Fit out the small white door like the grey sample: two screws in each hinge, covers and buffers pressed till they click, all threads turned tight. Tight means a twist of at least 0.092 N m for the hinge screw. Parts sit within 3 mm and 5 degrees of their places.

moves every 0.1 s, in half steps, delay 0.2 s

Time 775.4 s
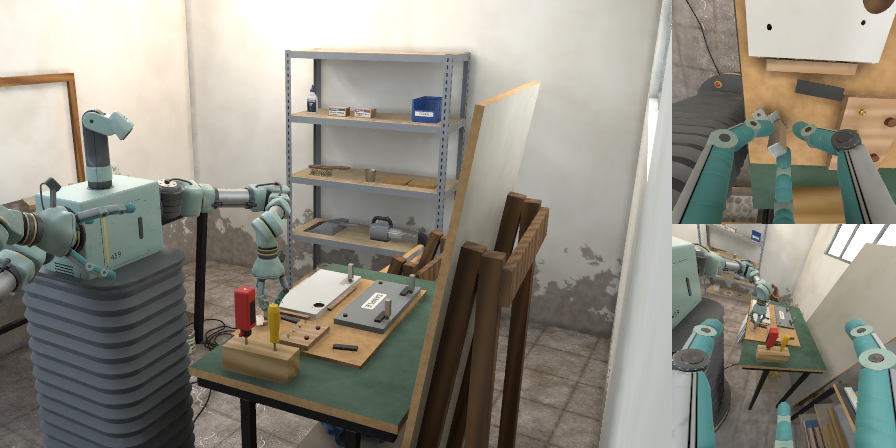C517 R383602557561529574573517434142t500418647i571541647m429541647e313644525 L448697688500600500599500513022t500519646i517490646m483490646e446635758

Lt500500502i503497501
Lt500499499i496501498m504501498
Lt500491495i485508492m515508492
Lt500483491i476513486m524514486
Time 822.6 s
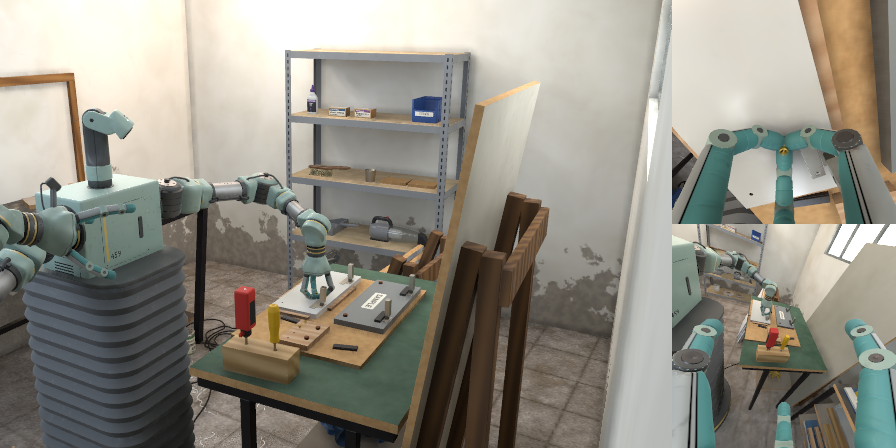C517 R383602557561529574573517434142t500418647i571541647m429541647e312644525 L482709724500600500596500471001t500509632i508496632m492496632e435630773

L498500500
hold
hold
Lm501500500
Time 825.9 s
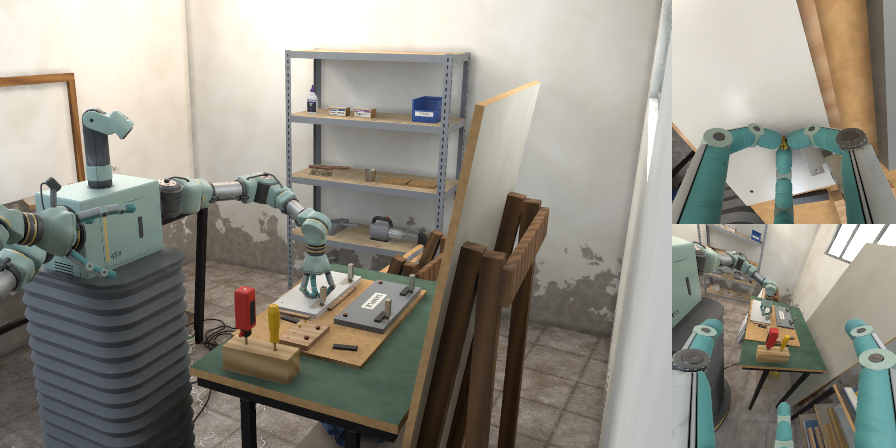C517 R383602557561529574573517434142t500418647i571541647m429541647e312644525 L482708724500600500596500471006t500511633i510495633m490494633e435630773

Lm501501498
hold
hold
hold
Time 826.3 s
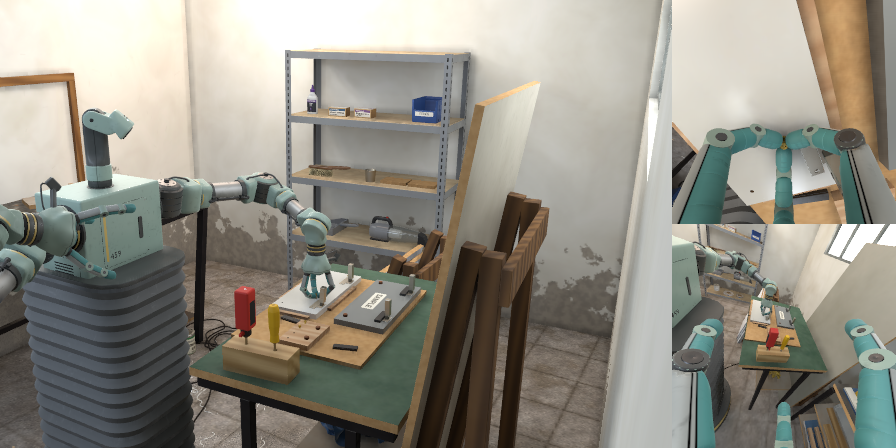C517 R383602557561529574573517434142t500418647i571541647m429541647e312644525 L482708724500600500596500471006t500511632i510495633m490494632e435630773

L498494502
L498492500
L501488496
L501488492
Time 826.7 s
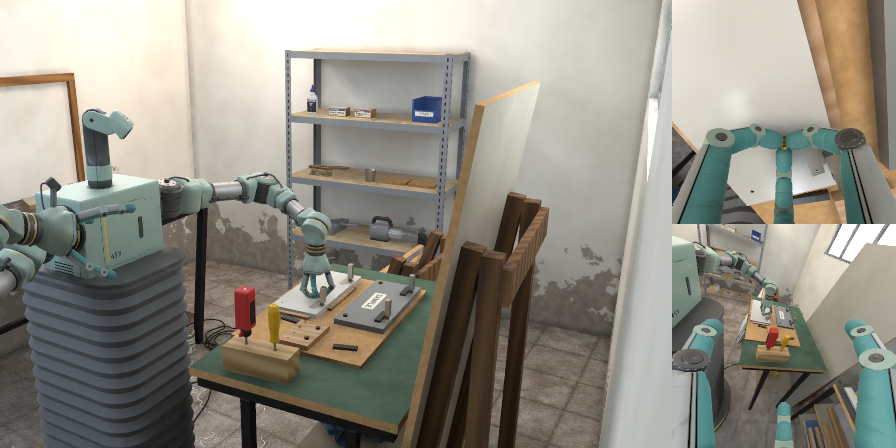C517 R383602557561529574573517434142t500418647i571541647m429541647e312644525 L482708724500600500596500471006t500511632i510495632m490494632e435630774

L506490487
L509494481
L512496478
L510498479
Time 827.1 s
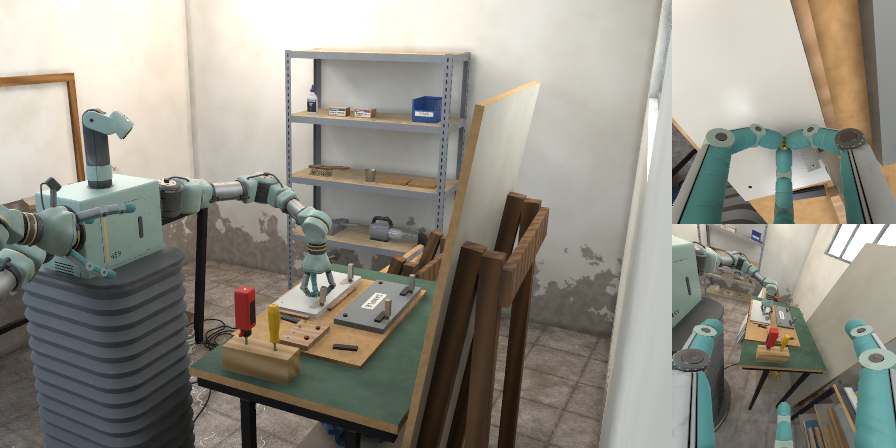C517 R383602557561529574573517434142t500418647i571541647m429541647e312644525 L483706722500600500596500471006t500511632i510495632m490494632e436630772

L509498485
L506500491
hold
L498498498
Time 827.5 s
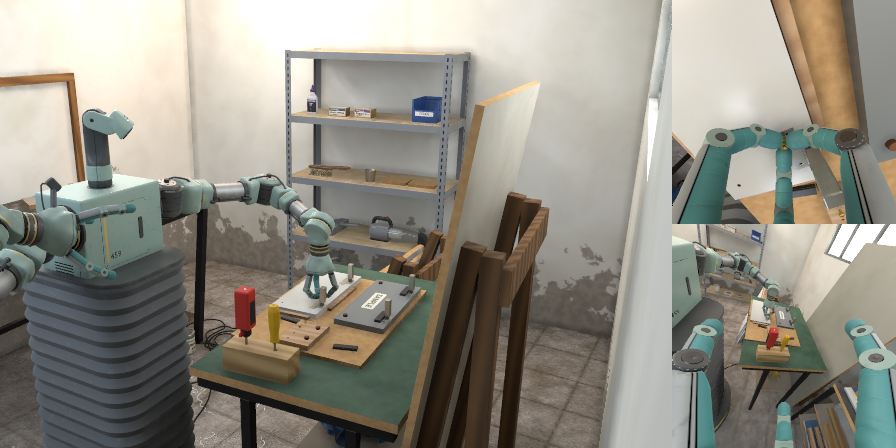C517 R383602557561529574573517434142t500418647i571541647m429541647e312644525 L485706719500600500596500471006t500511632i510495632m490494632e438630770

hold
hold
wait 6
L498500502i498500499m501501500
L500500502
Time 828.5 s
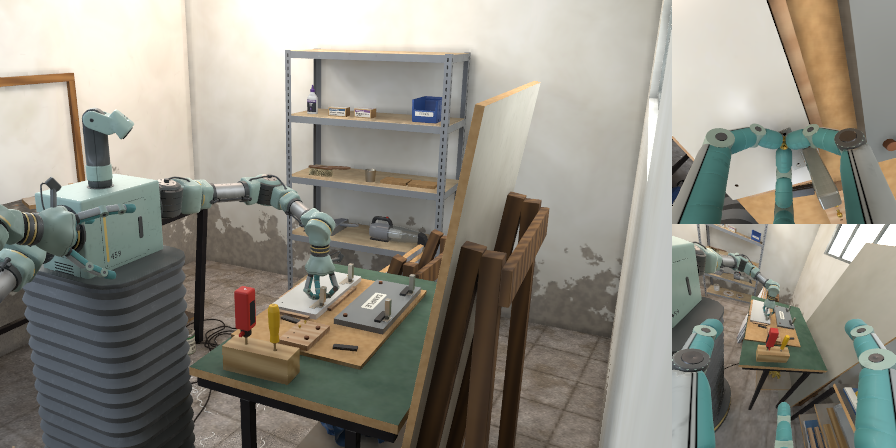C517 R383602557561529574573517434142t500418647i571541647m429541647e312644525 L485707719500600500596500471006t500511632i510495632m490494632e438630769

L500502502
L500502500
L498504500
hold
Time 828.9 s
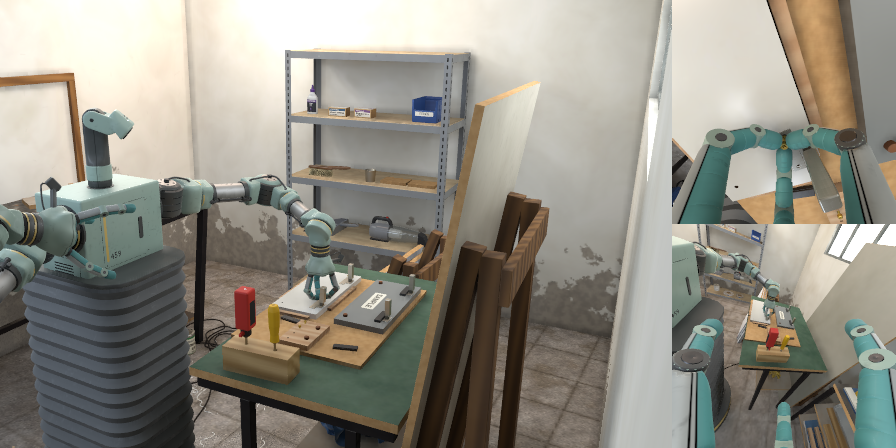C517 R383602557561529574573517434142t500418647i571541647m429541647e312644525 L485707719500600500596500471006t500511632i509494632m490494633e438631769

hold
hold
L498500502
L498502502
hold
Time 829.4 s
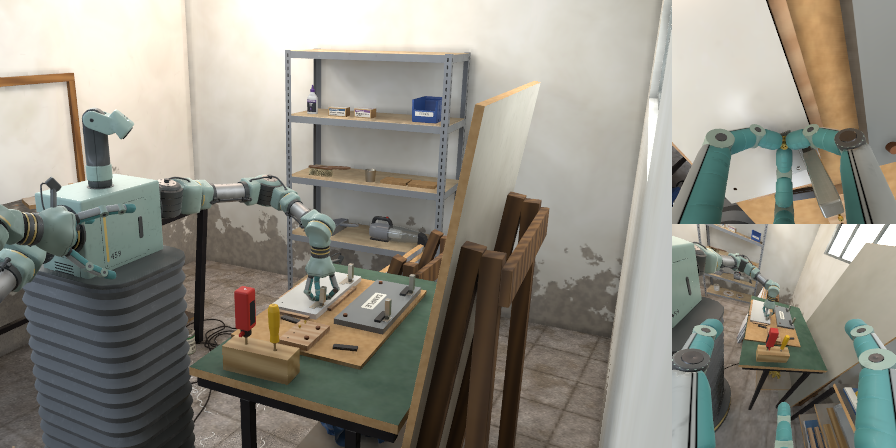C517 R383602557561529574573517434142t500418647i571541647m429541647e312644525 L485708719500600500596500471006t500511632i509494632m490494633e439631769

Li499502498
hold
hold
Lt500499500i499501499m502500498
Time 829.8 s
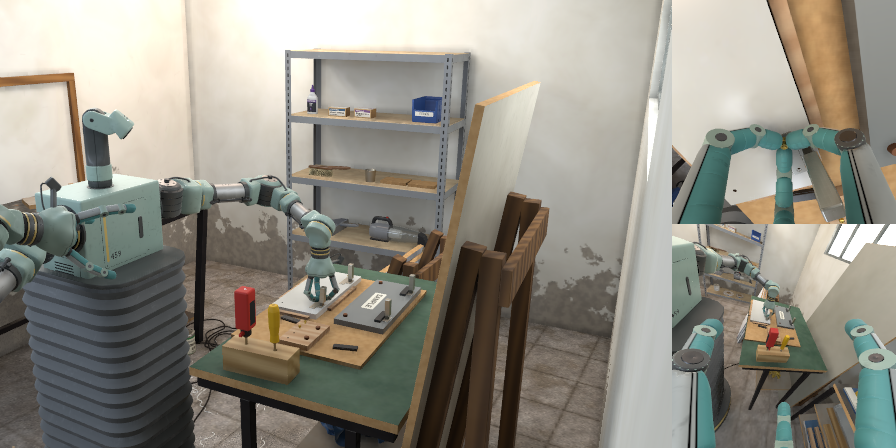C517 R383602557561529574573517434142t500418647i571541647m429541647e312644525 L485708719500600500596500471006t500511632i509495632m490494633e439631769

hold
hold
L500500500
hold
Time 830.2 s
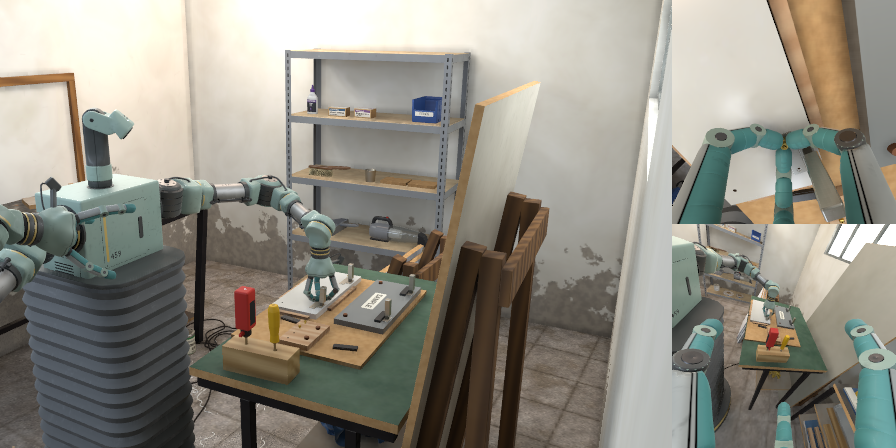C517 R383602557561529574573517434142t500418647i571541647m429541647e312644525 L485708719500600500596500471006t500511632i510495632m490494632e439631769

L498502500
hold
Li499500500m501502500
Lm501501500
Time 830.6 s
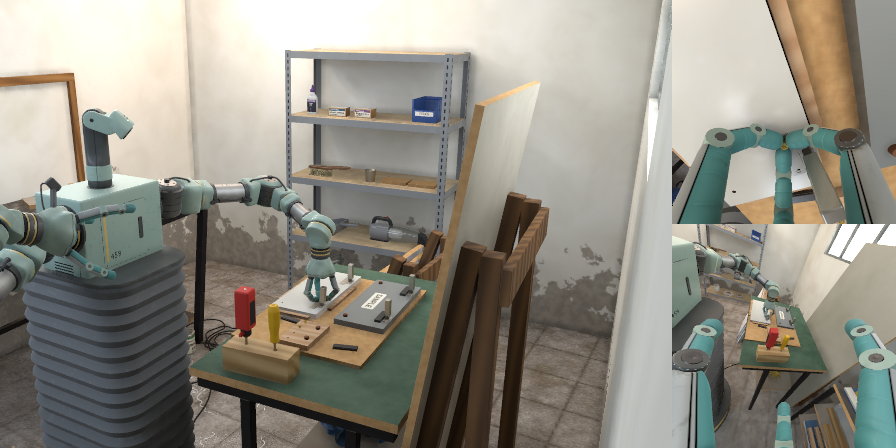C517 R383602557561529574573517434142t500418647i571541647m429541647e312644525 L485709719500600500596500471006t500511632i510495632m490494632e439631769

Lm500501500
Lt500501500i501500500m499499500
Lt500503500i502499500m498498500
Lt500504500i503498500m497498500
Lt500505500i504498500m496497500
Lt500505500i504497500m496498500
hold
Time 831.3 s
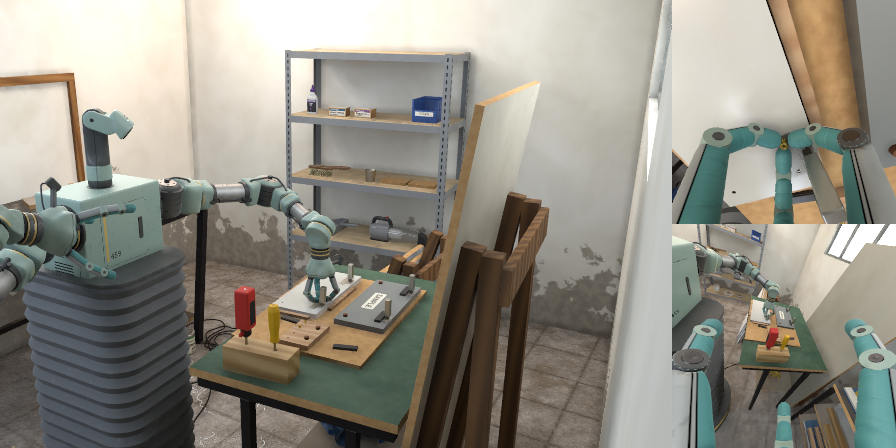C517 R383602557561529574573517434142t500418647i571541647m429541647e312644525 L485709719500600500596500471013t500515632i512494632m487492632e439631769

hold
Lm499500500
Li501499500
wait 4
L498490502
L498482502
L498464502
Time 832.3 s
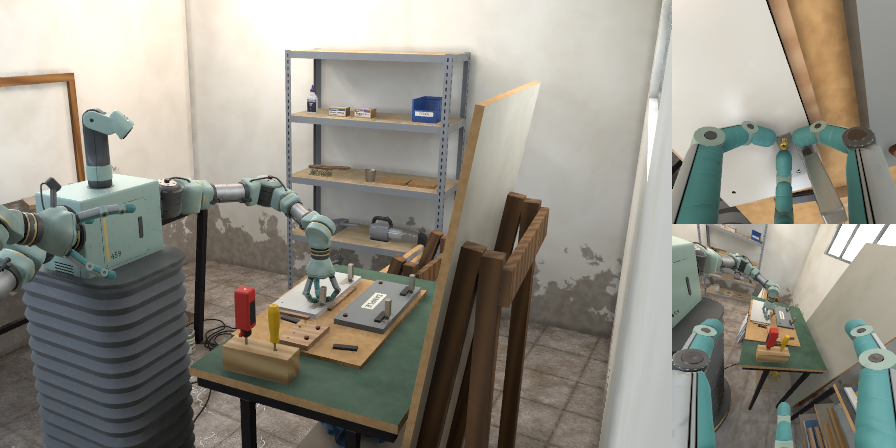C517 R383602557561529574573517434142t500418647i571541647m429541647e312644525 L485709719500600500596500471021t500519632i516491632m485491632e439631769

L498450500
L500434500
L498426500500502500500
L497428495500506500500
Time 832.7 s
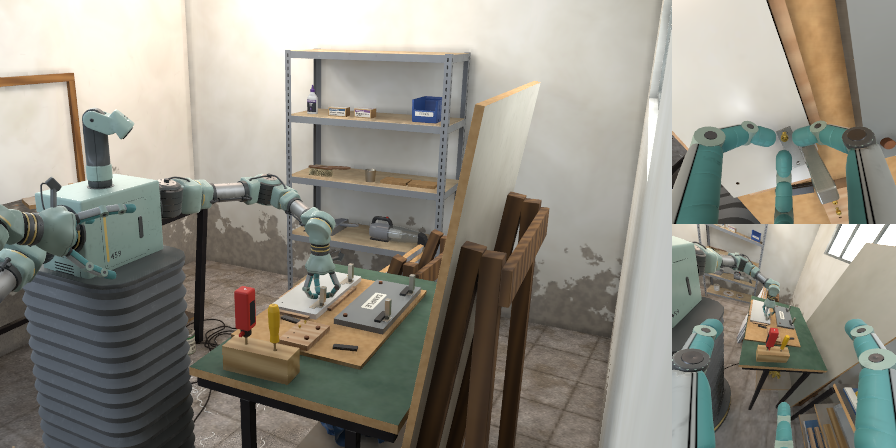C517 R383602557561529574573517434142t500418647i571541647m429541647e312644525 L485703719500600500596500471021t500519632i516491632m484491632e438629770

L492436486500510500500
L489456474500518500500t500499500
L484472463500526500500
L480490452500536500500
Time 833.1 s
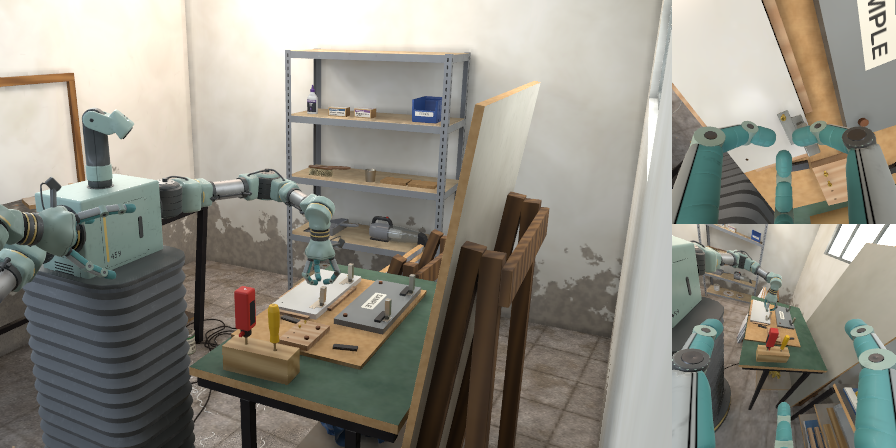C517 R383602557561529574573517434142t500418647i571541647m429541647e312644525 L485692718500600500595500469021t500519632i516491632m484491632e438626770

L480500443500542500500
L478508439500544500500
L477512439500544500500e529496463
L477514439500544500500e527498462
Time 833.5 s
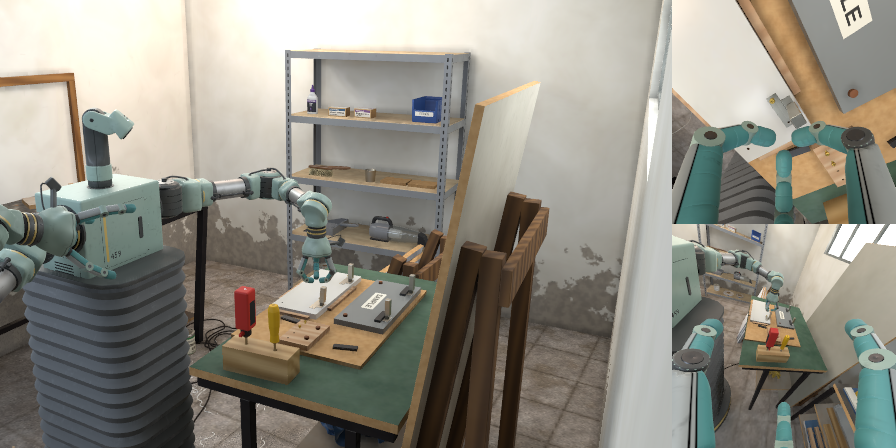C517 R383602557561529574573517434142t500418647i571541647m429541647e312644525 L482690709500600500585500448020t500518632i516491632m484491632e442625766

L478516441500546500500
L480520442500546500500
L480524442500546500500
L482526442500544500500
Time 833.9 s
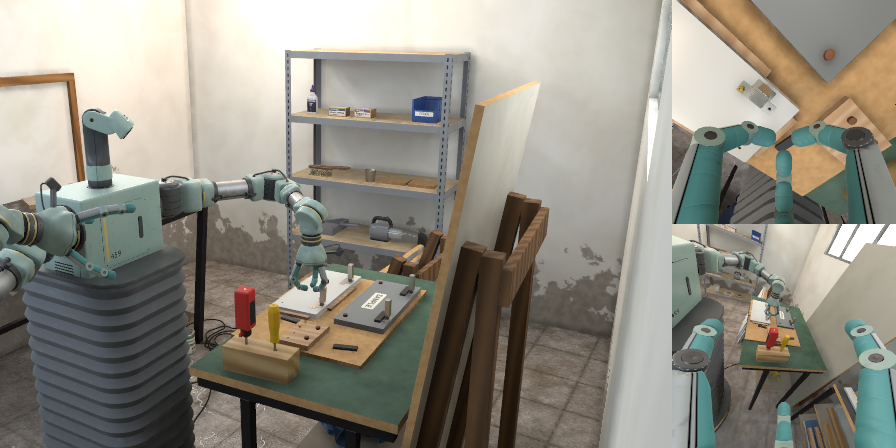C517 R383602557561529574573517434142t500418647i571541647m429541647e312644525 L478693698500600500568500427020t500518632i516491632m484491632e446625759

L482526442500544500500
L482524442500544500500
L482524442498546500500
L482526444498544500500
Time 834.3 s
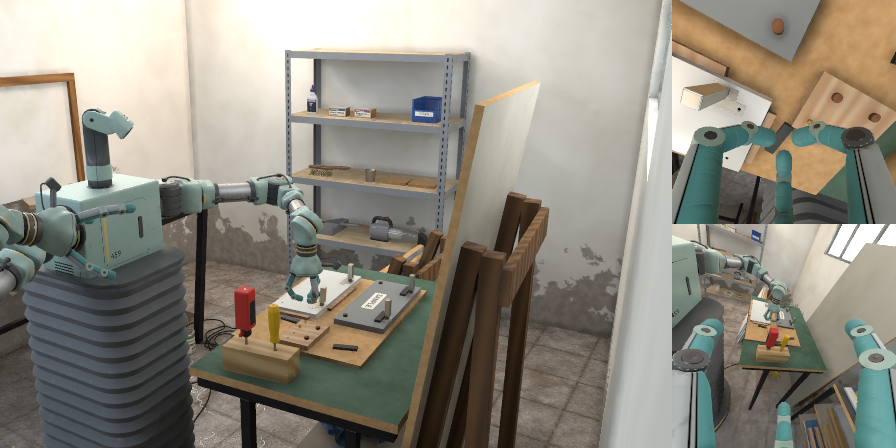C517 R383602557561529574573517434142t500418647i571541647m429541647e312644525 L475698688500600501546500411020t500518632i516491632m484491632e451627751

L483526448500542500500
L486524455500538500500
L489522461500530500500
L492518474498522500500
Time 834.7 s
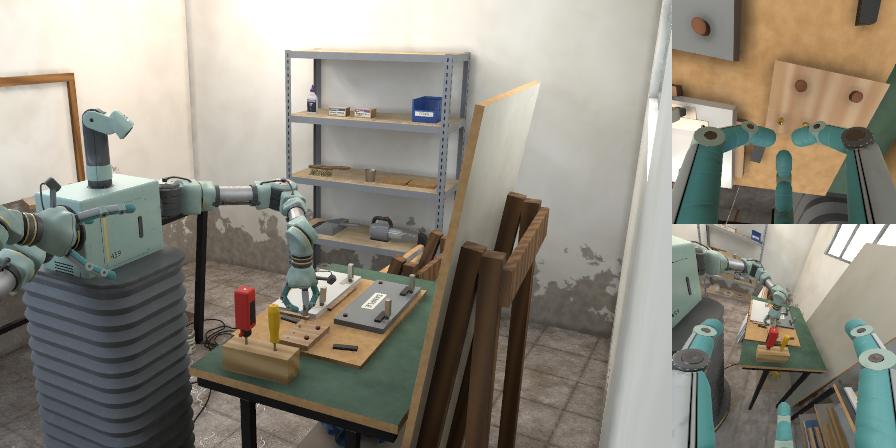C517 R383602557561529574573517434142t500418647i571541647m429541647e312644525 L473702678500600500521500402020t500518632i516491632m484491632e454629743

L495514485
L497506495500506500500
hold
hold
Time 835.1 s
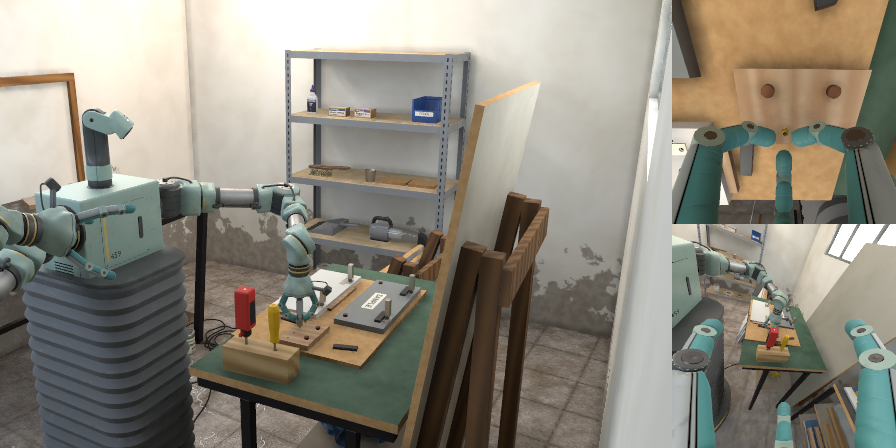C517 R383602556561529574573517434142t500418647i571541647m429541647e312644525 L471706673500600500508500400020t500518632i516491632m484491632e455631740

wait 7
L499498504
hold
hold
hold
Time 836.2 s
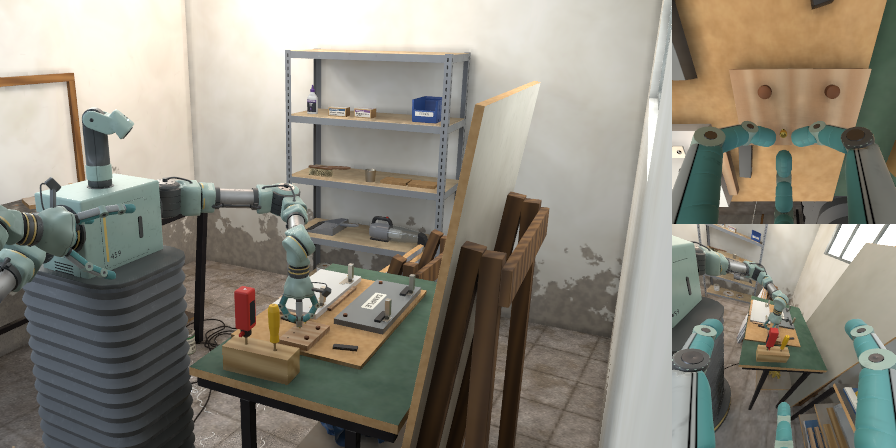C517 R383602556561529574573517434142t500418647i571541647m429541647e312644525 L472706673500600500508500400020t500518632i516491632m484491632e455631740

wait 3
L500502502
L500508502
L500516500
L500518500
L498518500
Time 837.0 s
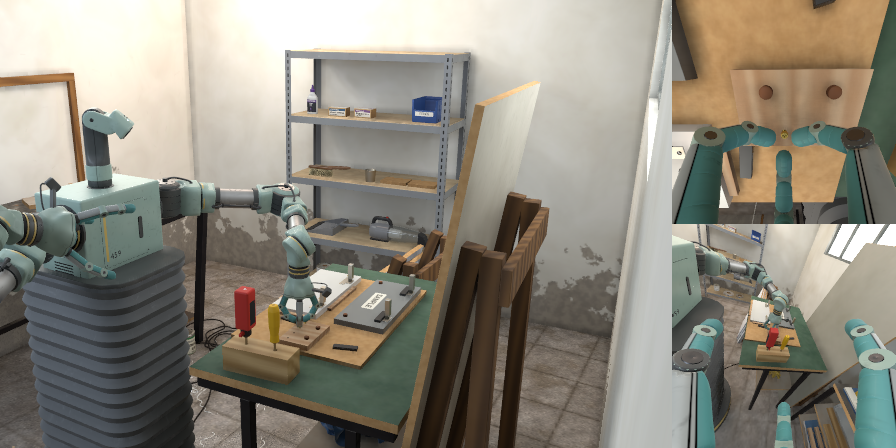C517 R383602556561529574573517434142t500418647i571541647m429541647e312644525 L472707673500600500508500400020t500518632i516491632m484491632e455632739

L498516502
hold
hold
Li500500501
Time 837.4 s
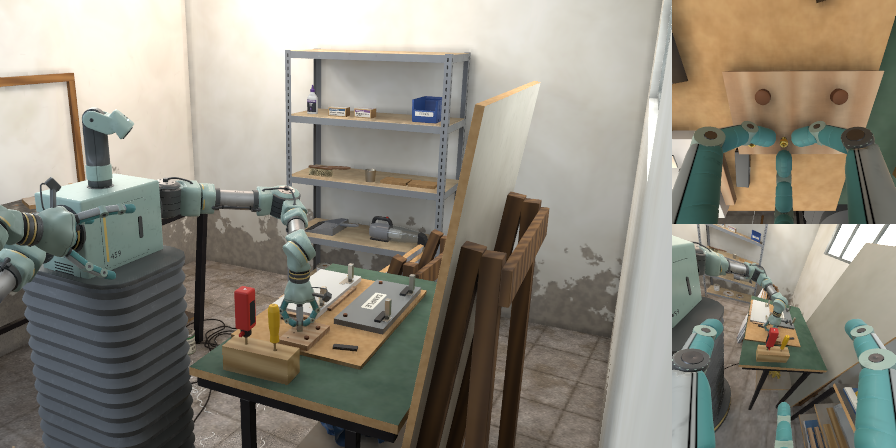C517 R383602556561529574573517434142t500418647i571541647m429541647e312644525 L472710673500600500508500400020t500518632i516491632m485491632e455633739

Lt500496501i496502501m504502501
hold
Lt500496500i496502500m504502500
Lt500496500i496503500m504503500
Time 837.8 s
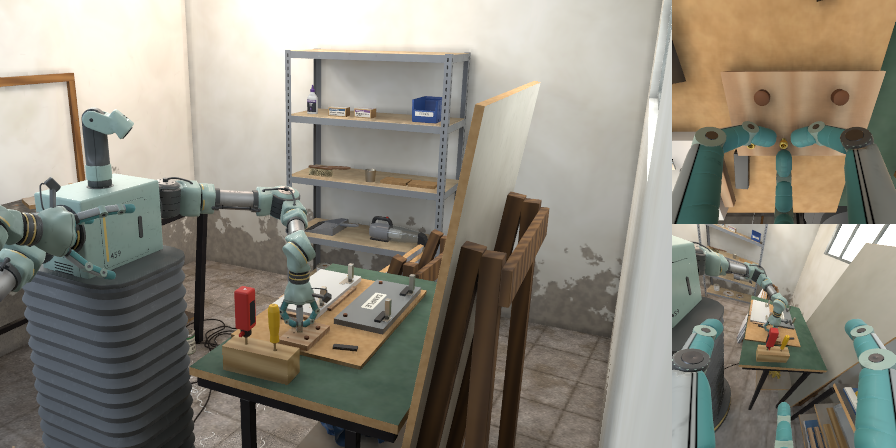C517 R383602556561529574573517434142t500418647i571541647m429541647e312644525 L472710673500600500508500400015t500515633i514492633m487492633e455633739

Lt500496500i496503500m504503500
Lt500496500i496503500m504503500
Lt500501500i500500501m501500500
Lt500500499i499501499m501501499
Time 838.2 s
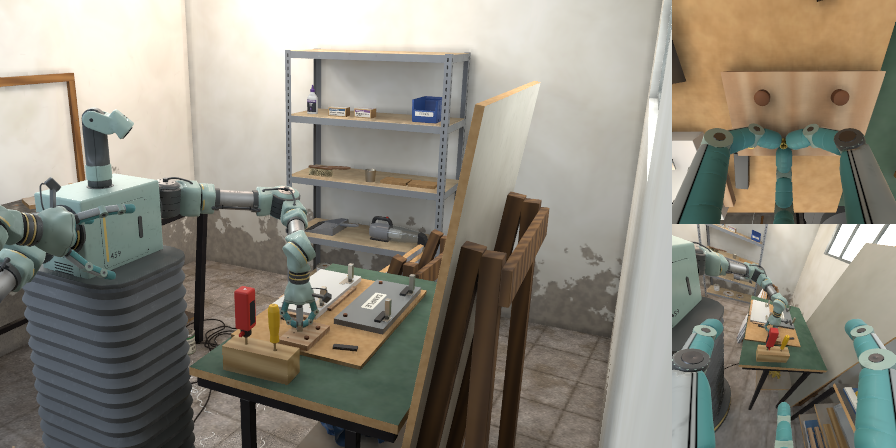C517 R383602556561529574573517434142t500418647i571541647m429541647e312644525 L472710673500600500508500400006t500511633i510494633m491495633e455633739

hold
Lm501500499
Li499500499
hold
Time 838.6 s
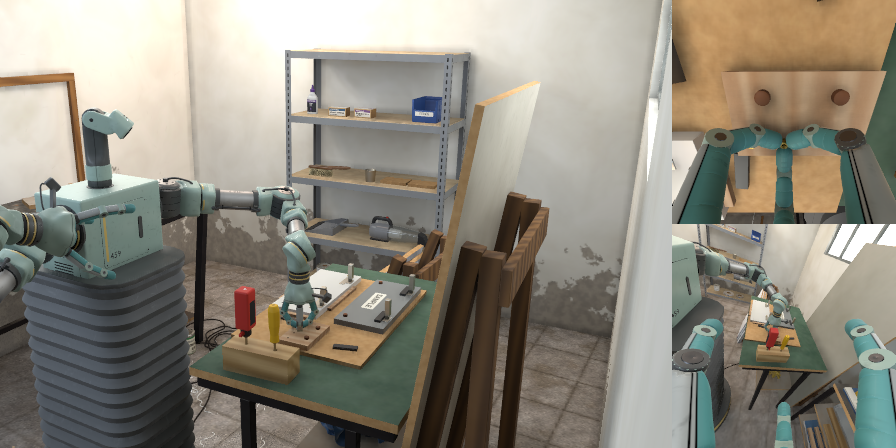C517 R383602556561529574573517434142t500418647i571541647m429541647e312644525 L472710673500600500508500400006t500511632i510495632m491495632e455633739

hold
L500496502
L500490502
L500484502
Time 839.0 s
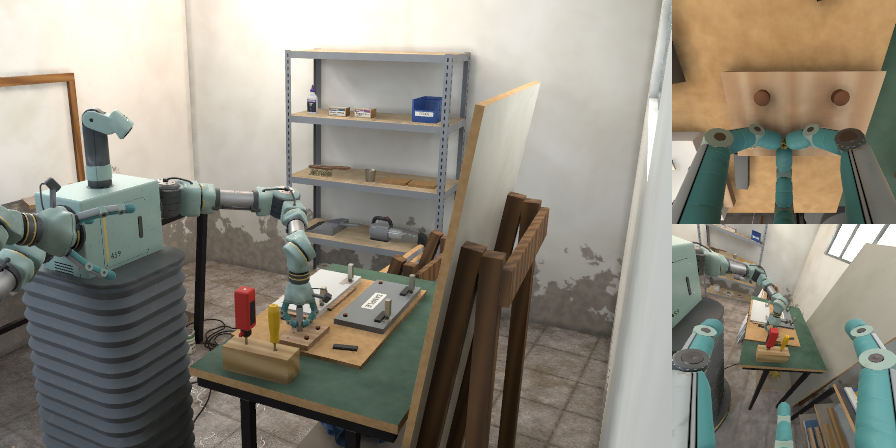C517 R383602556561529574573517434142t500418647i571541647m429541647e312644525 L472710673500600500508500400006t500511632i510494632m491495632e455633739

L497480504
L501478508498502500500
L503476517498506500500
L510468534500514500500i499501500
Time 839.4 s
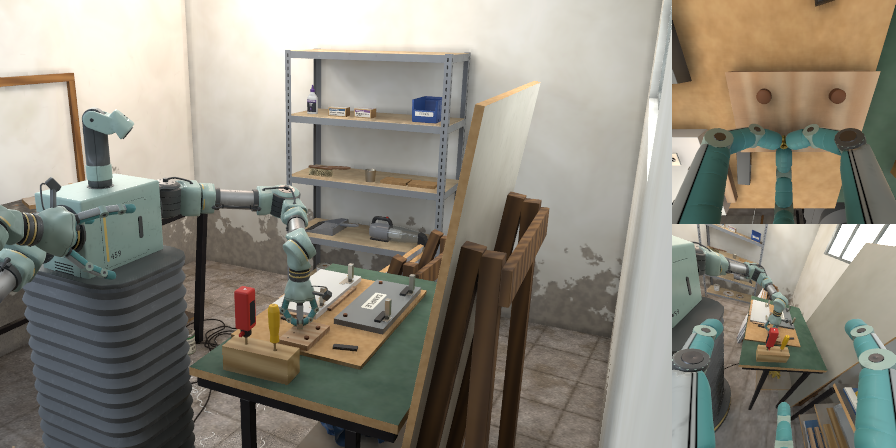C517 R383602556561529574573517434142t500418647i571541647m429541647e312644525 L472708673500600500508500400006t500511632i510494632m491494632e455632740

L519458554500522500500
L527446578500534500500
L533438596500540500500
L536434606500546500500m501501500
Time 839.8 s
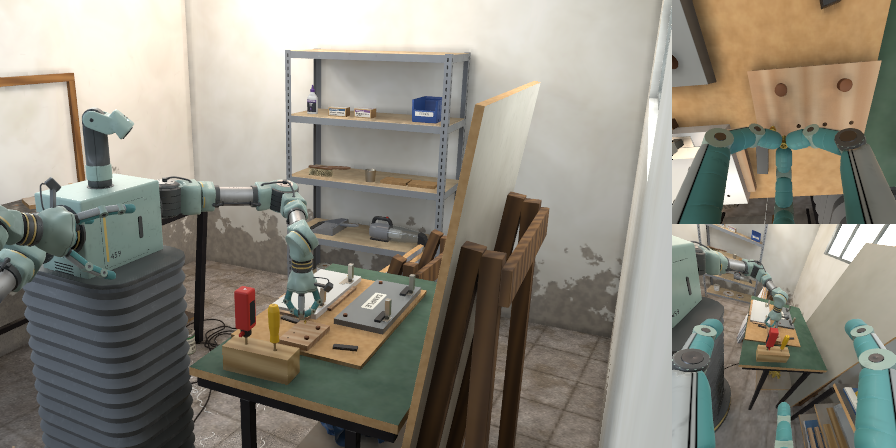C517 R383602556561529574573517434142t500418647i571541647m429541647e312644525 L475701681500600500496500400006t500511632i510494632m491494632e453627746

L539434611500548500500
L539440611500548500500
L539452611500548500500m501501499
L539474611502548500500
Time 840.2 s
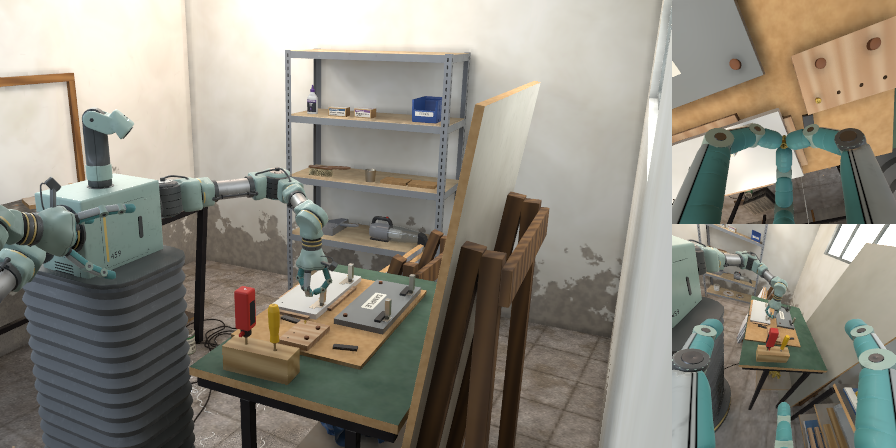C517 R383602557561529574573517434142t500418647i571541647m429541647e312644525 L482690699500600499468499405006t500511632i510495632m490495633e446621760

L540496613502550500500
L540520615502550500500
L542536615500550498500
L540548615500548498500
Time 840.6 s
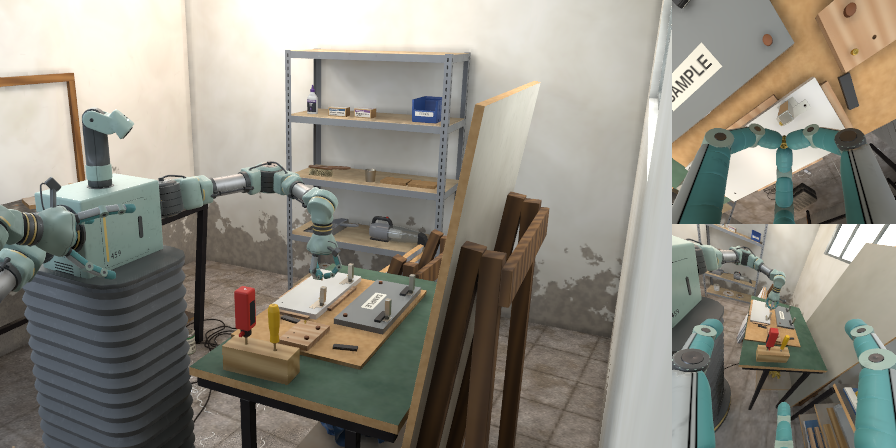C517 R383602557561529574573517434142t500418647i571541647m429541647e312644525 L489688719500600500442500418006t500511632i510495632m491495632e439620768

L542550615500548498500
L540552615500546500500
L540550613500544500500
L535546600500538498500
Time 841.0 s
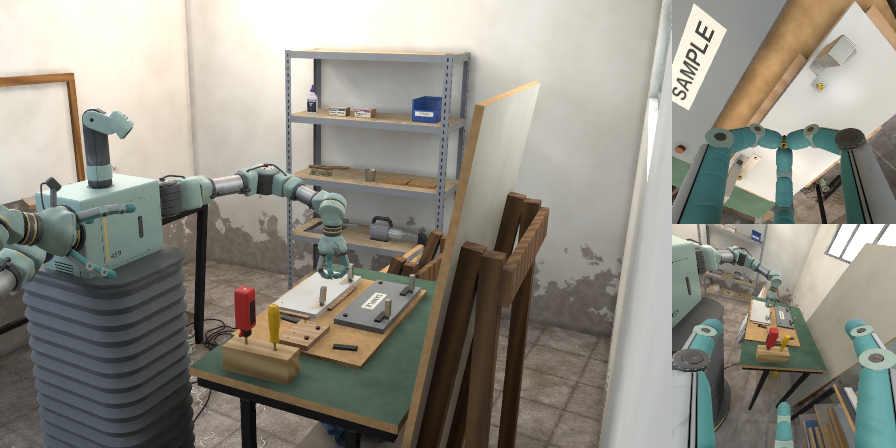C517 R383602557561529574573517434142t500418647i571541647m429541647e312644525 L497697739500600500421500438006t500511632i510495632m491495632e436623772

L530538583500530498500
L522528559500518498500
L513518539502510498500
L505508519
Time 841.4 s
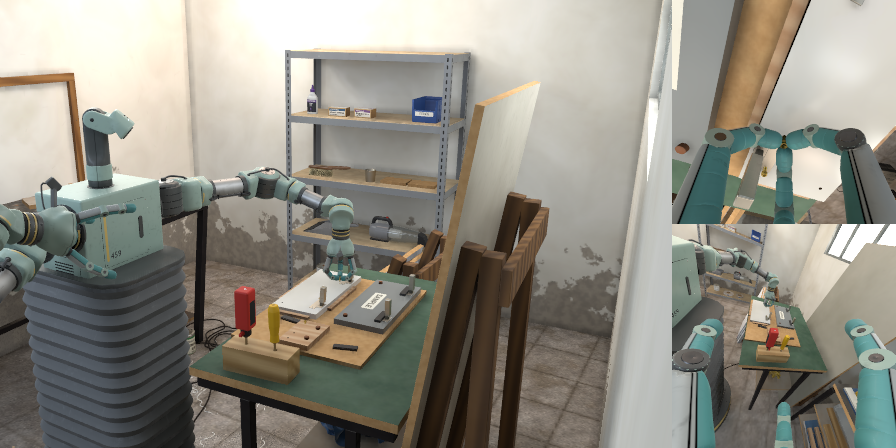C517 R383602557561529574573517434142t500418647i571541647m429541647e312644525 L502705755500600499411499454006t500511632i510495632m491495632e437626772

hold
hold
hold
hold
hold
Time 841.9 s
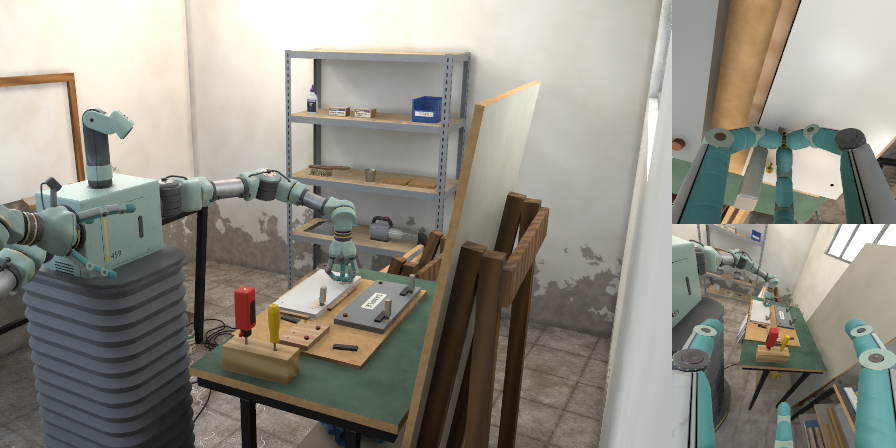C517 R383602557561529574573517434142t500418647i571541647m429541647e312644525 L503707757500600500410500456006t500511632i510495632m491495632e437626771

L498496498
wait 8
L496498499
L496500499
hold
L498502500i498501498
hold
L498500500
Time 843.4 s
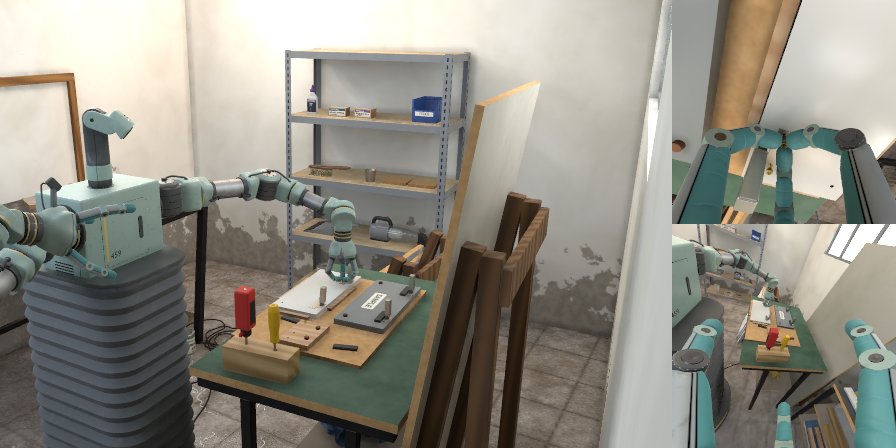C517 R383602557561529574573517434142t500418647i571541647m429541647e312644525 L503707757500600500410500456006t500511632i510495632m491495632e437626771

hold
hold
L498500502
hold
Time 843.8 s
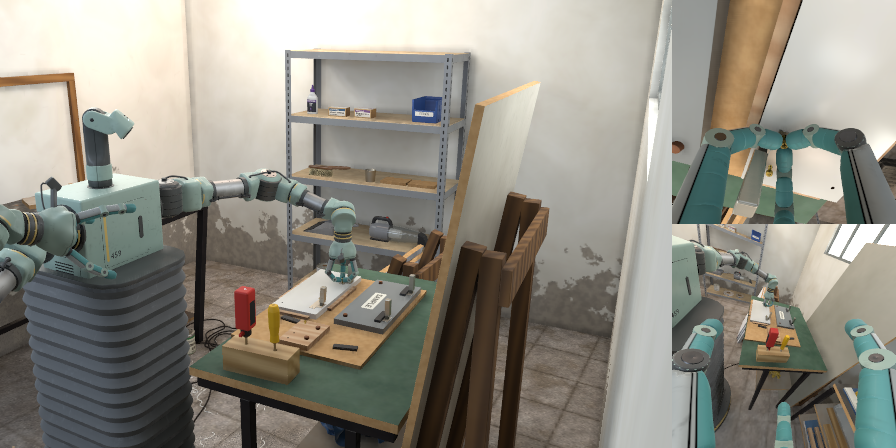C517 R383602557561529574573517434142t500418647i571541647m429541647e312644525 L503707757500600500410500456006t500511632i510495632m490495632e437627771

L498502502
hold
Li500501500
hold
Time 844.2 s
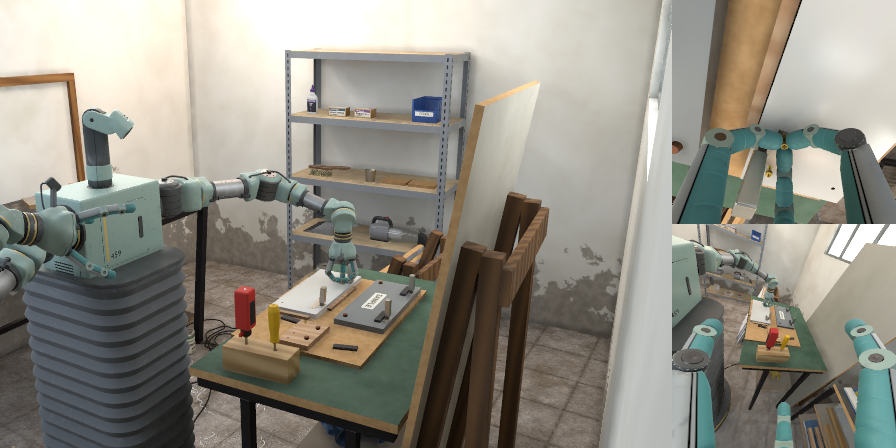C517 R383602557561529574573517434142t500418647i571541647m429541647e312644525 L503708757500600500410500456006t500511632i510495631m490495632e437627771

hold
L498496500
L498494500
L498490500
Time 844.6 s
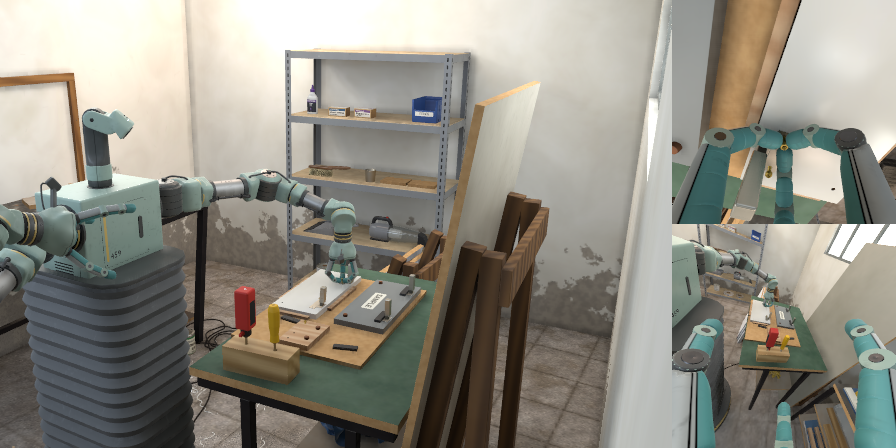C517 R383602557561529574573517434142t500418647i571541647m429541647e312644525 L503708757500600500410500456006t500511632i510495632m490495632e437627771

L498488500
hold
hold
hold
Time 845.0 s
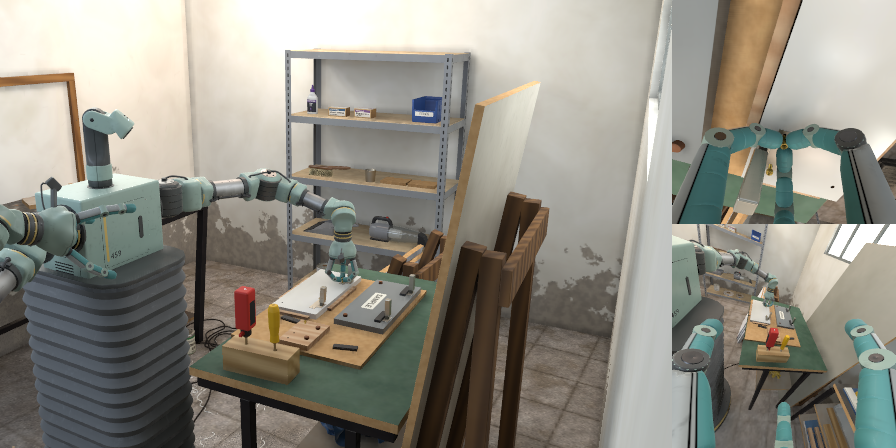C517 R383602557561529574573517434142t500418647i571541647m429541647e312644525 L503707757500600500410500456006t500512632i510495632m490495632e437626771

hold
Li499499500
hold
hold
L498498502i499501499
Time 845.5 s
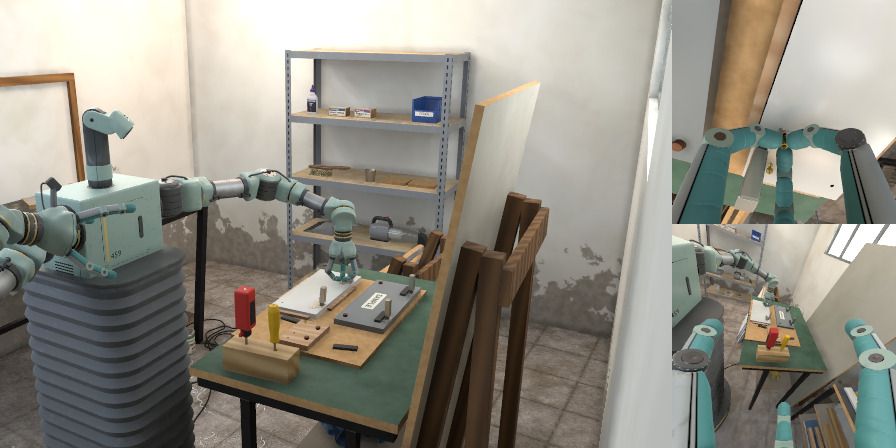C517 R383602557561529574573517434142t500418647i571541647m429541647e312644525 L503707757500600500410500456007t500511632i510494632m490495632e437626771

L498500502
L496502501
hold
L496502499i499500500
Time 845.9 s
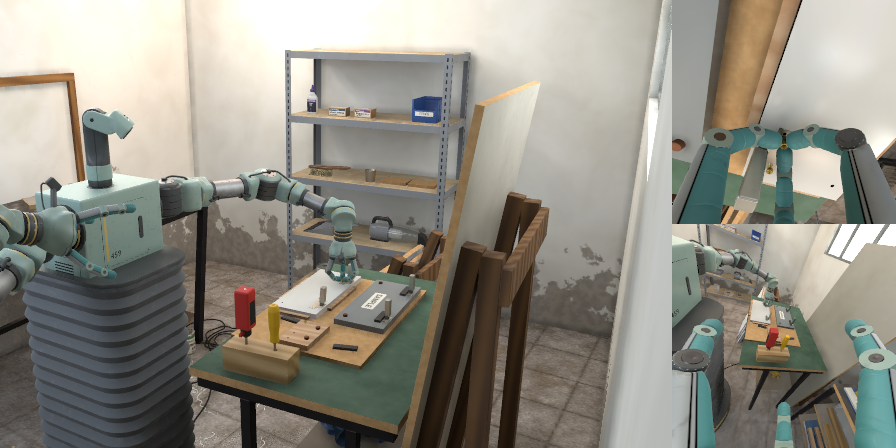C517 R383602557561529574573517434142t500418647i571541647m429541647e312644525 L503707757500600500410500456007t500511632i510495632m490495632e437626771

hold
hold
hold
L500498500
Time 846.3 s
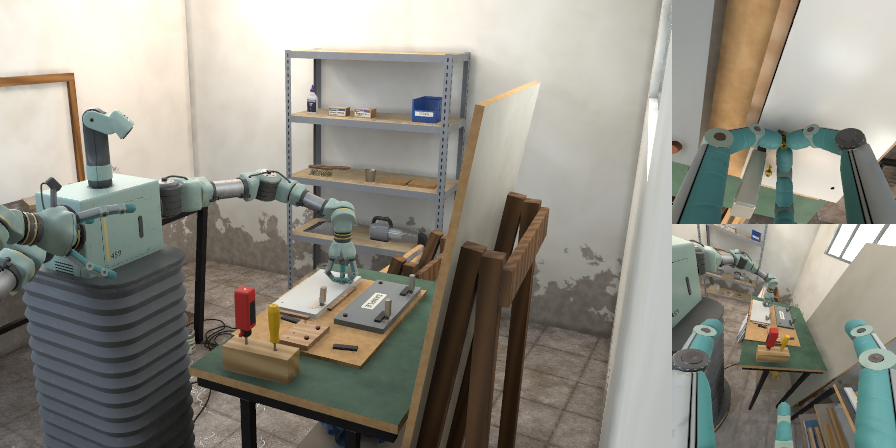C517 R383602557561529574573517434142t500418647i571541647m429541647e312644525 L503708757500600500410500456007t500511632i510494632m490495632e437627771

L500500500
hold
L498500500498500500500
hold
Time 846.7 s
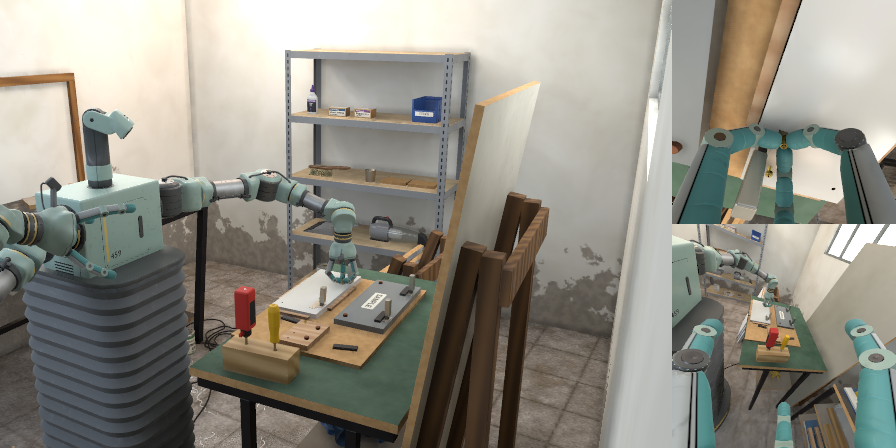C517 R383602557561529574573517434142t500418647i571541647m429541647e312644525 L503708757500600500410500456007t500511632i510494632m490495632e437627771

hold
L498496502500500500500
hold
hold
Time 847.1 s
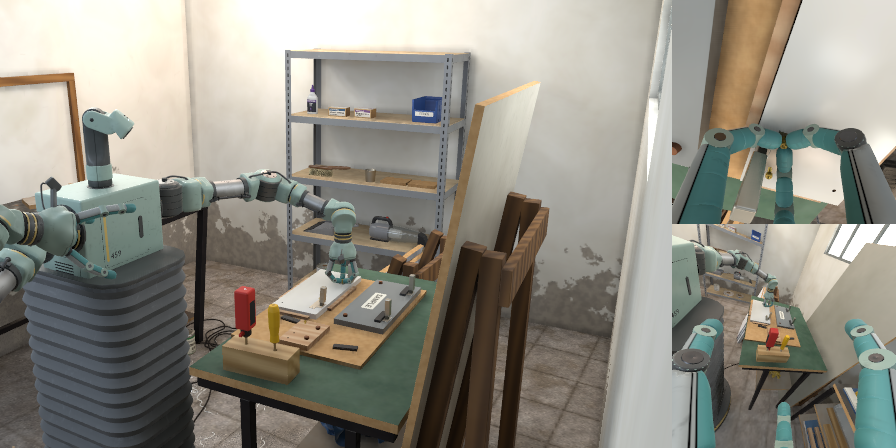C517 R383602557561529574573517434142t500418647i571541647m429541647e312644525 L503708757500600500410500456007t500512632i510494632m490495632e437627771

Li499501499
L496498499
hold
hold
